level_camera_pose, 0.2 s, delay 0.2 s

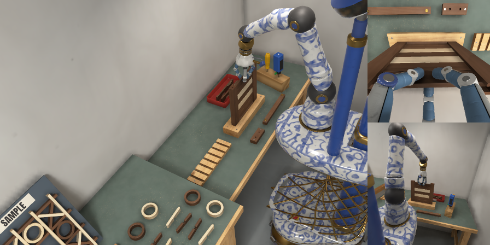R 134 1118 1435, -7 100 2, -90 -6 -43, 18, tips 0 -17 146, 14 7 146, -16 9 147. Base. Camera 1395, -11 69 72, 99 15 0
R534779609493600502410494457018t500500500i500500500m500500500 B500500500

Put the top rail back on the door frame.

R534779609493600502410494457025t500497501i503503501m498501500
